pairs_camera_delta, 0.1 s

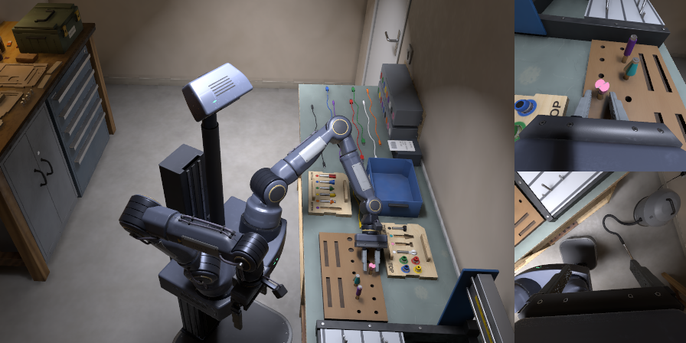R -16 351 1219, 0 75 66, -52 56 -64, 110. L 410 349 1699, -5 98 -18, -100 -4 4, 32. Base. Camera 1426, 0 -75 -66

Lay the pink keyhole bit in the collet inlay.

R: position x=+0 y=+0 z=+0 | L: position x=+0 y=+0 z=+0 rotation rx=+0.0 ry=+0.1 rz=-0.1 grip=-24 | base forward=+0 left=+0 turn_left=+0.0
